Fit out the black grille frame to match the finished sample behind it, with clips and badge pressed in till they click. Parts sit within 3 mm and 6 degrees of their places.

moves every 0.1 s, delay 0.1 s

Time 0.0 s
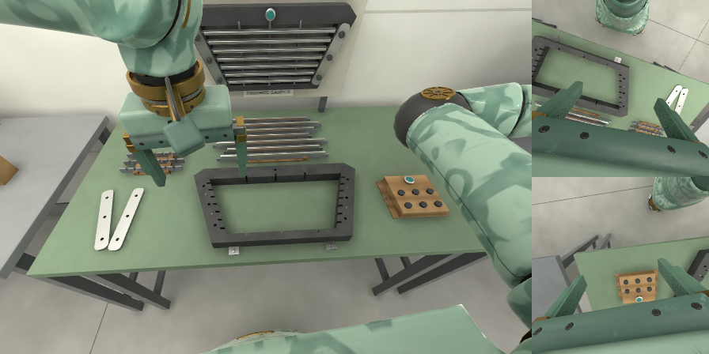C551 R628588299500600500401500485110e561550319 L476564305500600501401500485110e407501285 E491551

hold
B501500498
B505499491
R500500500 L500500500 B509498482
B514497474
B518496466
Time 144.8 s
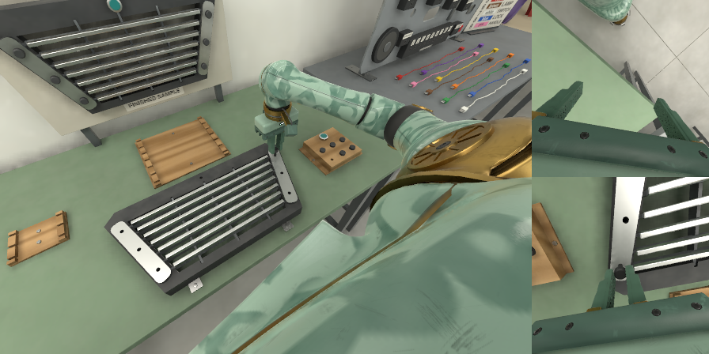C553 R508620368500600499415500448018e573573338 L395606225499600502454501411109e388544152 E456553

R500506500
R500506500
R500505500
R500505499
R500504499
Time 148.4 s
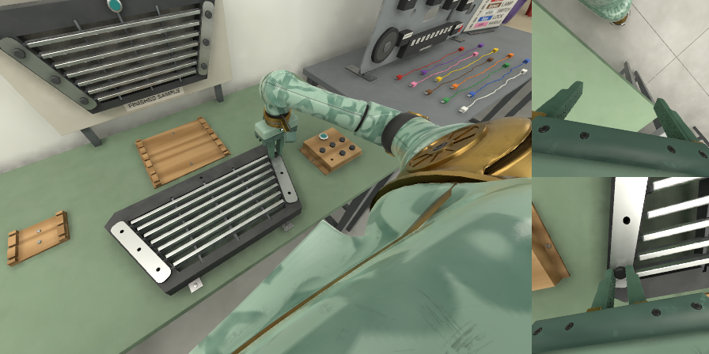C553 R508625368500600499415500448018e572576336 L395606225499600502454501411109e388544152 E456553

hold
hold
R501495499
R501487499
R509483502
R522484505
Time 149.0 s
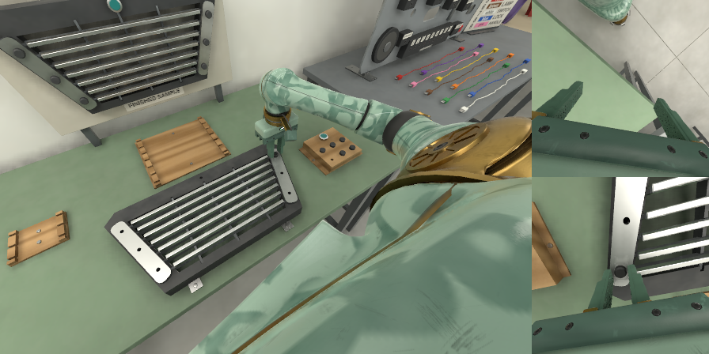C553 R508622368500600500415500448024e574573337 L395606225499600502454501411109e388544152 E456553

R535489507
R543494509500500500508e534479491
R547499510e535477488
R548500510e534470488
R546501509e530466489
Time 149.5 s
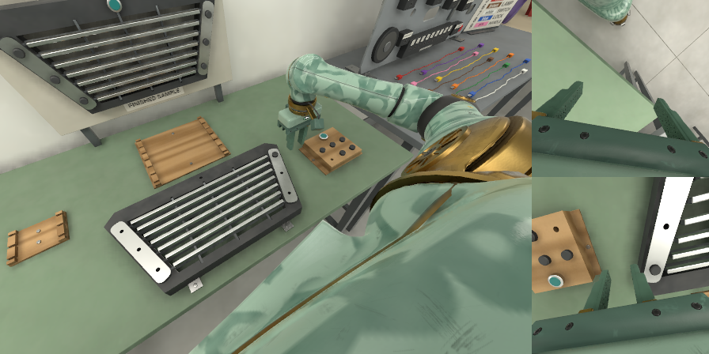C553 R526618372500600500415500448032e587564334 L395606225499600502454501411109e388544152 E456553

R543504509e524472489
R536507508501500499500e517488488
R527509506501500498500e509503490
R517508503501500497500
R507504501
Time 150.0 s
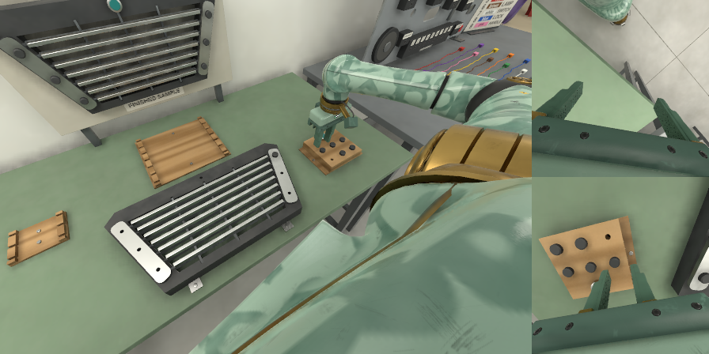C553 R546620377501600501415501448032e598555327 L395606225499600502454501411109e388544152 E456553

hold
hold
R500501499
R500506499499500501500
R499512499499500503500
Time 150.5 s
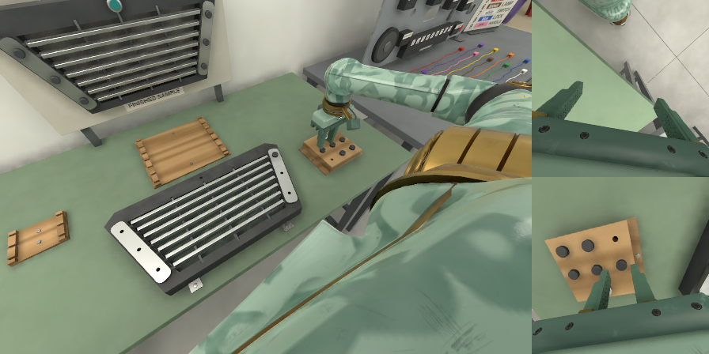C553 R547622377502600501415503448032e598556327 L395606225499600502454501411109e388544152 E456553

R499516500499500502500
R500516500
R500509500
R500504500
hold
